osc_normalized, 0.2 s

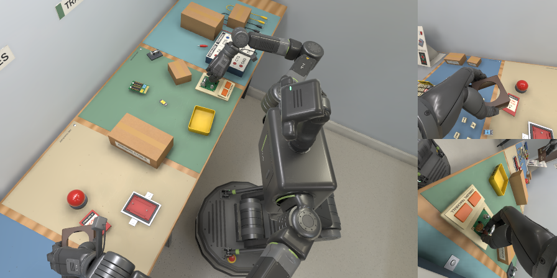R 253 -486 30, 34 -25 -91, 37 92 -12, 1, tips 15 36 124, 16 57 125, 7 45 63, -9 41 57, -22 41 51. L 638 271 201, 9 -49 -87, -98 -18 0, 72, tips 15 -5 124, 21 -92 126, 4 -92 125, -13 -93 122, -28 -90 109. Base. Camera 401 429 1041, -11 -50 -86, -99 1 12

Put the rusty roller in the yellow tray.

[0.006, 0.012, 0.140, 0.000, 0.000, 0.000, 1.00, 0.000, 0.000, 0.000, -0.004, 0.007, -0.001, 0.000, 0.000, 0.000, -0.006, 0.009, -0.009, -0.003, 0.010, -0.009, 0.000, 0.000, 0.000, 0.000, 0.000, 0.000, -0.19, 0.000, 0.000, 0.000, 0.000, 0.000, 0.000, 0.000, 0.000, 0.000, 0.000, 0.000, 0.000, 0.000, 0.000, 0.000, 0.000, 0.000, 0.000]
